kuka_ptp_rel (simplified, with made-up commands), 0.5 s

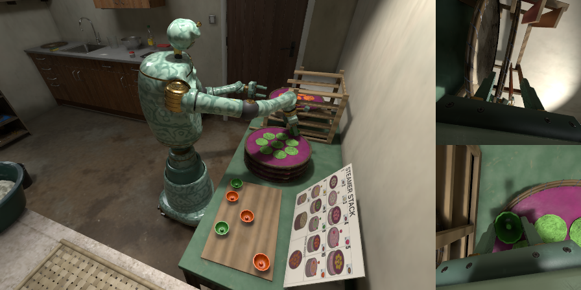R joints 85 11 -88 50 -139 81 -151, 685 -127 141, 36 -6 -93, -14 -99 1, 49. L joints 19 28 0 84 119 -42 22, 614 303 191, 84 -55 0, 0 -1 100, 50. Torso joints 326. Base. Camera 193 -1078 837, 4 78 -62, 100 -8 -4

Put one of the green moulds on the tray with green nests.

R: PTP_REL {A1 -0.67, A2 0.14, A3 -0.11, A4 -0.04, A5 -0.11, A6 -0.79, A7 0.37}
R: GRIP(76.6)
L: PTP_REL {A1 -0.06, A2 0.03, A3 0.04, A4 0.08, A5 0.02, A6 0.00, A7 0.01}
